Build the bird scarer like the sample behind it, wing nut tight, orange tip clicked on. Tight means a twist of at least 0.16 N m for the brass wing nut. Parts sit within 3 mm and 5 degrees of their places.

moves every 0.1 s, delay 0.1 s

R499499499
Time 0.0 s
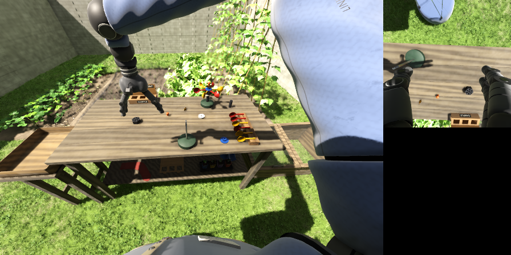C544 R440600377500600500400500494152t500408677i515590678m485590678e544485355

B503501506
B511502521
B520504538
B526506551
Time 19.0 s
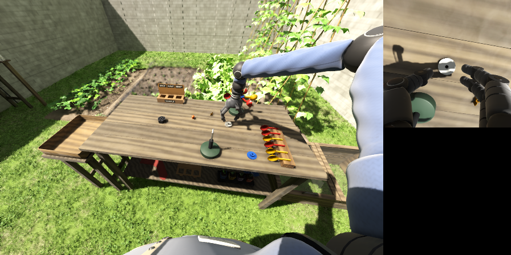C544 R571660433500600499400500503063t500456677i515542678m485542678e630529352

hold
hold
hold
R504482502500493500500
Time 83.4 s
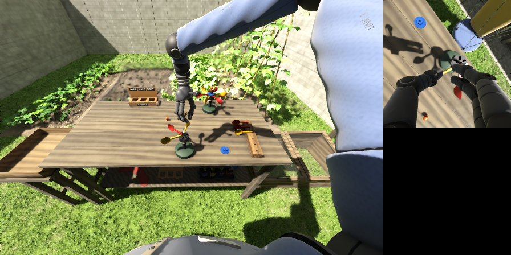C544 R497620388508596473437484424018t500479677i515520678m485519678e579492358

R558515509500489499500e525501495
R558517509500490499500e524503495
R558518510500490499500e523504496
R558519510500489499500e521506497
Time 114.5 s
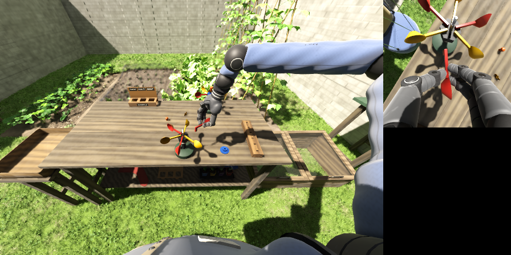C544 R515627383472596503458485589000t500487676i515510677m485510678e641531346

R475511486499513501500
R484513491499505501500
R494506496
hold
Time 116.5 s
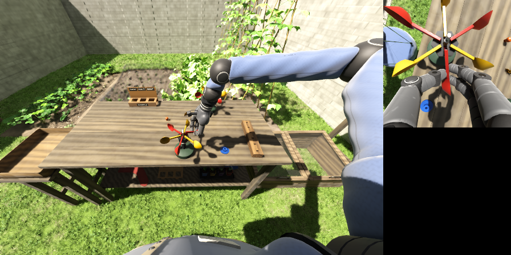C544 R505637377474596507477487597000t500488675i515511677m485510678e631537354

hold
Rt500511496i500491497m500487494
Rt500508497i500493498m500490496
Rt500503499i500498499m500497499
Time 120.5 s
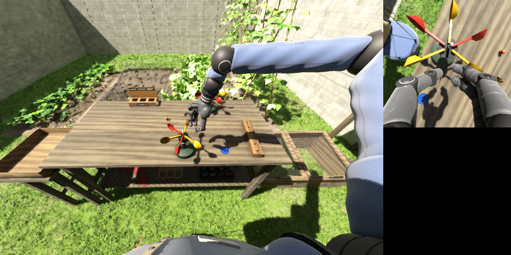C544 R505626376474596502457487589019t500478677i515520678m485520678e632530352

R498491497500456500500e488487504
R497490496500454500500e484485506
R496491494500454500500e476485509
R497491494500454500500e473480509
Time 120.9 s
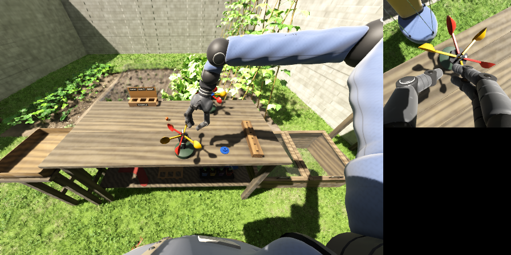C544 R504622374478596485411486544019t500478677i515520678m485520678e627525353

R496490495500454500500
R496490494501454499500
R496492494501453499500e460472508
R496493494500453499500e458470506
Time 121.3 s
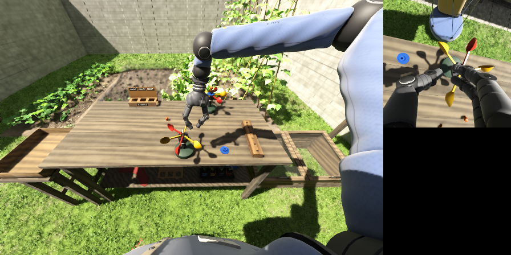C544 R504619372492596475404486477019t500478677i515520678m485519678e614515357

R496495493500454499500e458473505
R496499493500454500500e459477504
R497501494500454499500e460477502
R497501493500453499500e461477500
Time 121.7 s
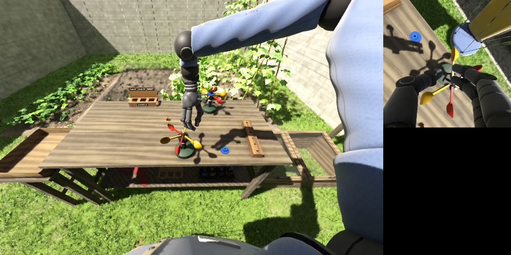C544 R503618370510596475441486420019t500478677i515520678m485519678e596503359

R496500493500453499500e465477497
R497501492500454500500e470480496
R497502491500454500500e476482495
R497501492501454500500e480483494
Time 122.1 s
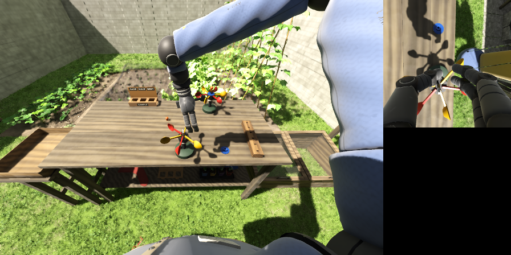C544 R503619367524596487506485401019t500478677i515520678m485519678e581493358

R498501492501454499500e485485493
R498500492500454499500e491486493
R498501492500454500500e497487492
R498501492500454500500
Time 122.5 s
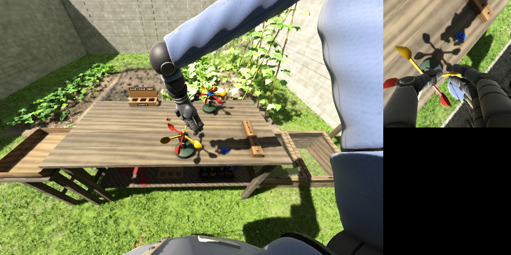C544 R503620365527596506568485428019t500478677i515520678m485519678e574485355

R499501492500454500500
R499501493501454500500
R499502493501454500500e522497494
R499502493500454500500e529501495
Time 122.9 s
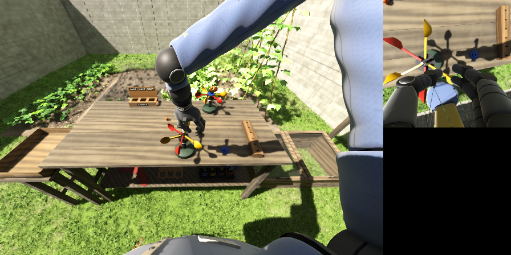C544 R502621363517596523598485489019t500478677i515520678m485519678e578481352

R499502494500455500500e537507496
R501502495500456500500e542512497
R500507495500464500500e536516500
R499513495500475500500
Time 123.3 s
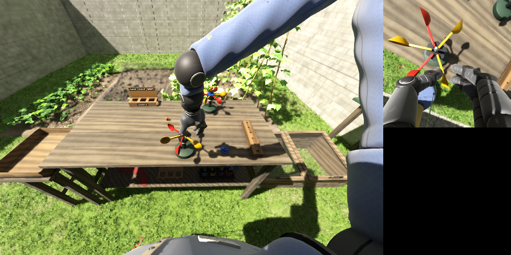C544 R502623361500596529584485552019t500478677i515520678m485519678e590482350

R498511496500486500500
R498503498
hold
hold
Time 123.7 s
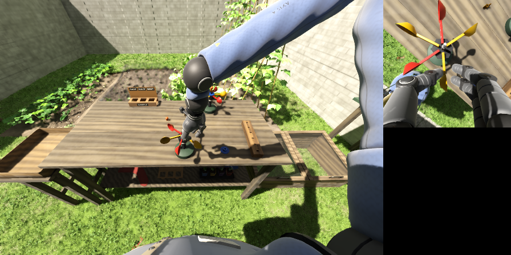C544 R501627360495596528574485566019t500478677i515520678m485519678e596487351

R500513497
R499527497500501500500
R499527499e493519513
R499518499e496512508
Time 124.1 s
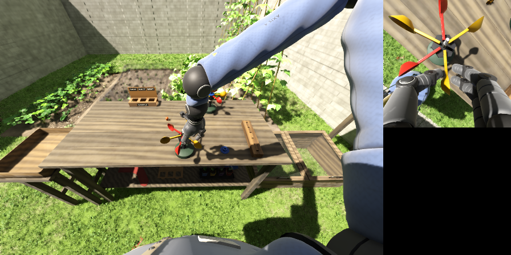C544 R501634359495596528574485565019t500478677i515520678m485519678e594491354

R499508498e501509505
hold
hold
hold
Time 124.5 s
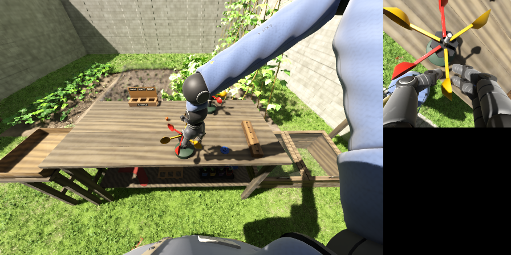C544 R501638359495596528574485565019t500478677i515520678m485519678e593495356

Rt500504500i500497500m500496500
Rt500505500i500496500m500495500
Rt500505500i500496500m500495500
Rt500505500i500496500m500495500
Rt500505500i500496500m500495500
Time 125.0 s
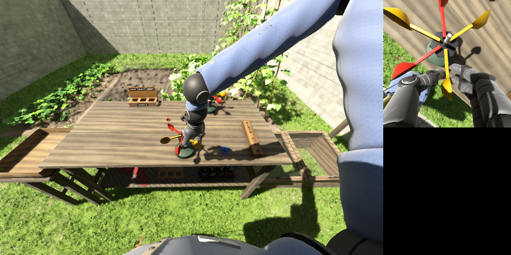C544 R501638359495596528574485565011t500483677i515517678m485515678e593495356

Rt500505500i500496500m500495500
Rt500501500i500496500m500499500
Ri500496500
Rt500503499i500499500m500497499
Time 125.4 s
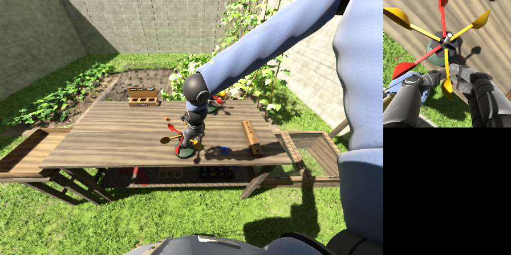C544 R501638359495596528574485565004t500487677i515513678m485512679e593495356

Rt500509496i500496498m500493497
Rt500514494i500493497m500489496
hold
Ri500493497
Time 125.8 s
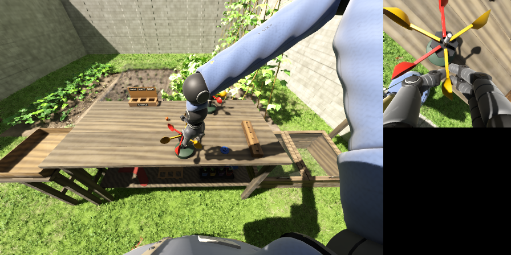C544 R501638359495596528574485565001t500488676i515512678m485511678e593495356

Ri500492497
Rm500490496
hold
Rt500512495
R499498498t500513494i500491496m500489495
R499493498
R499488499
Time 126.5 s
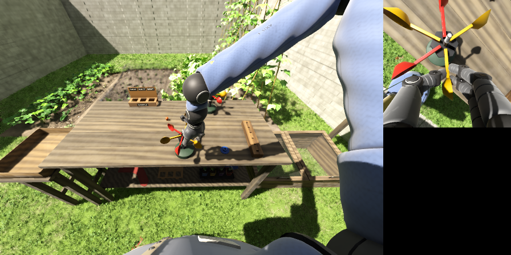C544 R501638359495596528574485565000t500488676i515512678m485511678e593495356

R499485499
R499485499
R499483499
R499482499
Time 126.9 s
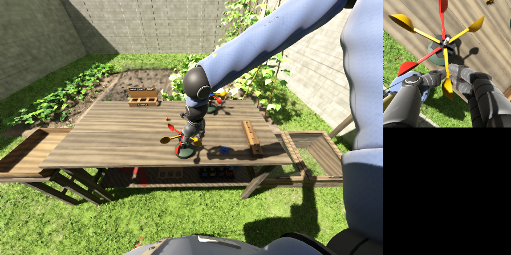C544 R501632359495596528574485565000t500488676i515511677m485511678e594491354

R499488499
hold
hold
hold
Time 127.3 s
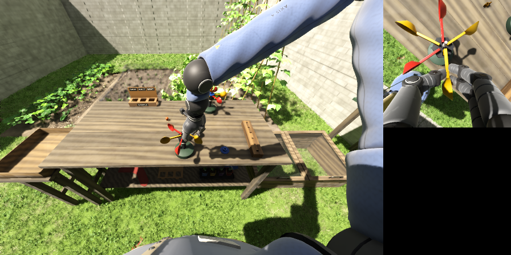C544 R501628359495596528574485565000t500488676i515511677m485511678e596488352

R499486499e505491492
R500473499500501500500e509483485
R506467499500506500500e513481482
R515471502500514500500e515483483
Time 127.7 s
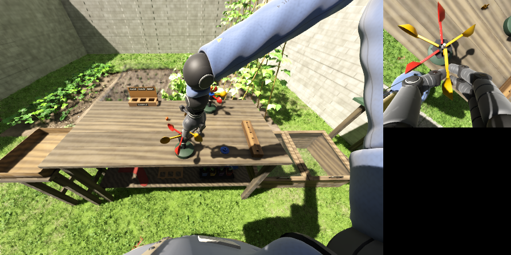C544 R502622359495596528575485565000t500488676i515511677m485511678e597484348

R531490507500527500500e514494490
R545512510500539500500e512507500
R551523512500544500500e512515505
R552524513500545499500e514517506
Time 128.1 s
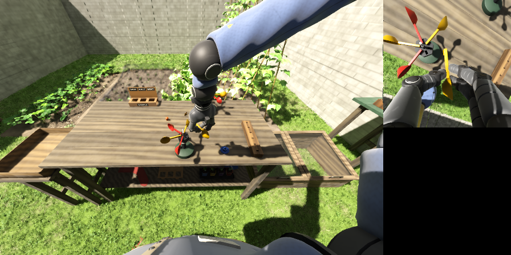C544 R515618363505596528593486533000t500488676i515511677m485511678e603480344

R553524512500545499500e517519506
R553524511500546499500e521522505
R553524512500545499500e525524503
R553525512500545499500e527527502
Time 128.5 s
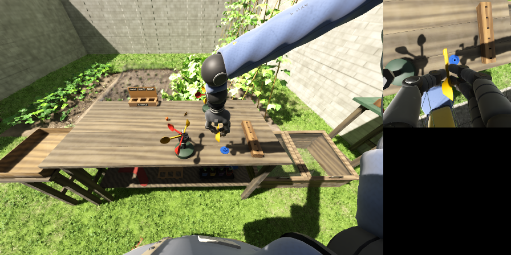C544 R538629368521596518593486467000t500488676i515511677m485511678e611488346

R554524512500545499500e532527499
R554524513500545499500e535529496
R554523513501544499500e537530493
R553523512501544499500e538529490
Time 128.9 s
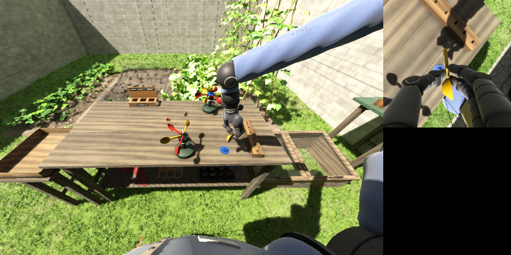C544 R562640374528596500552485416000t500488676i515511677m485511678e625499344

R551523511500543499500
R546523510500538499500
R531524507501525499500
R515524503501512499500
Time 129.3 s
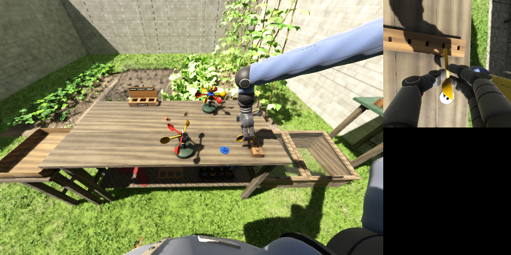C544 R583650379523596483491485402000t500488676i515511677m485511678e640512340

R503514500
R499504499
hold
hold
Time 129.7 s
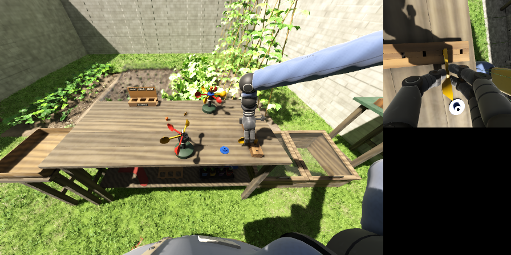C544 R587658380522596481480485403000t500488676i515511677m485511678e642517340

R500502499
R500507499e498503503
R500508499e499505503
R499506499e499506503
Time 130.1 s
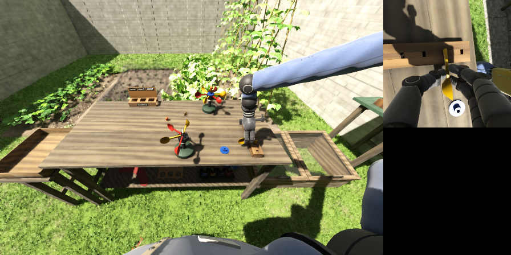C544 R588659380522596481481485403000t500488676i515511677m485511678e642518341

R499503499
hold
hold
R499506499
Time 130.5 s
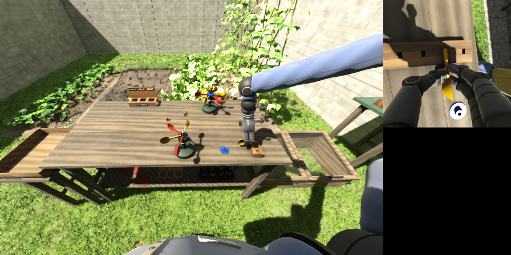C544 R588662380522596481481485403000t500488676i515511677m485511678e642519341

R499512499
R499509499
hold
R499500499
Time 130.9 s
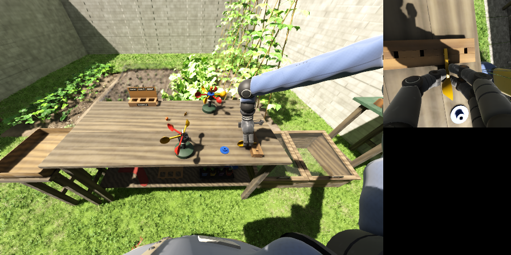C544 R588665380522596481481485403000t500488676i515511677m485511678e641521342

hold
Rt500509496i500493497m500492497
Rt500503499i500497499m500497499
Rt500499500i500501500m500501500
Rt500498500i500502500m500502500
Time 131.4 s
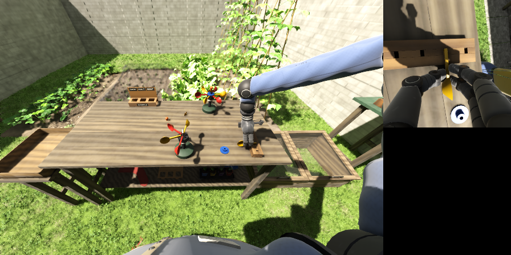C544 R588665380522596481481485403001t500488676i515512677m485511678e641521343

Rt500497500i500504500m500503500
Rt500496500i500504500m500504500
Rt500493500i500507501m500507500
Ri500504501
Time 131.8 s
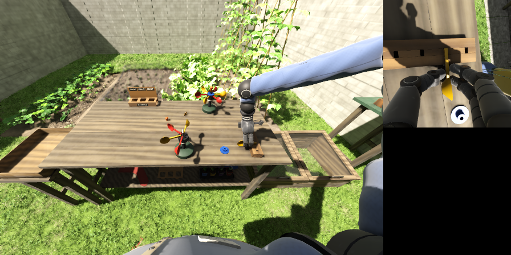C544 R588665380522596481481485403008t500484677i515515677m485514678e641521342

hold
Ri500501500
hold
hold
R499488499
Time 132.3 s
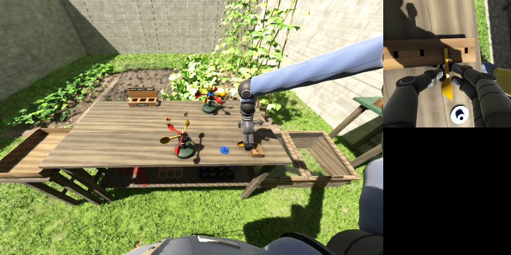C544 R588665380522596481481485403018t500479677i515519678m485520678e641521342

R498475499
R492463498e501481492
R484458497501498501500e497477493
R467462496502496502500e489481500
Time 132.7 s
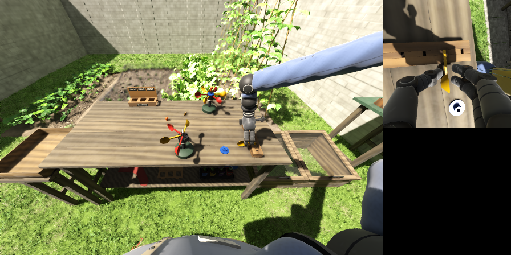C544 R587656379521596482481486403018t500479677i515519678m485520678e642516340

R452471495502494503500e481485508
R445477494502493503500e476487512
R444477494502493503500e475487512
R444476493502493504500e475488511
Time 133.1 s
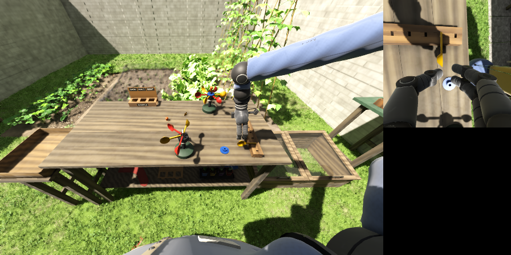C544 R569643378519597487489489401018t500479677i515519678m485520678e635507342

R444476493502493504500e475487510
R445477493502493504500e474488510
R444477494501493504500e474488510
R444477494501493505500e473489509
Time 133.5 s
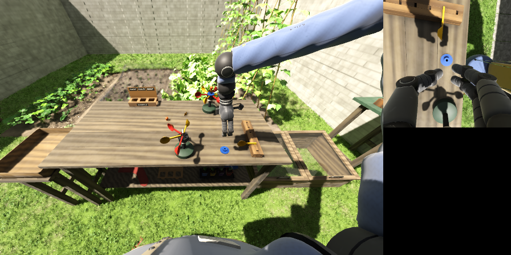C544 R545633375516598492501492400018t500479677i515519678m485520678e622500346

R444477493502493505500e472489508
R445477493502493504500e472489508
R445476493501493504500e471490508
R444477494501493505500e471491507
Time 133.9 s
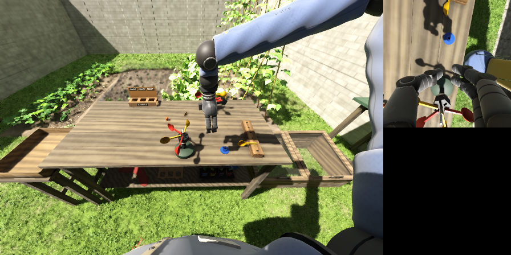C544 R521624373511599496512495401018t500479677i515519678m485520678e608494350

R444477494502493505500e471490505
R445477494502493505500e470491505
R446477494501493505500e470492504
R452480494501494504500
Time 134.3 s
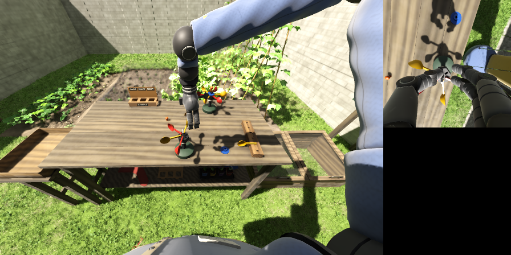C544 R498614371505600499523498403018t500479677i515519678m485520678e594489353

R461484495501495503500
R478490497
hold
R500499499500500501500
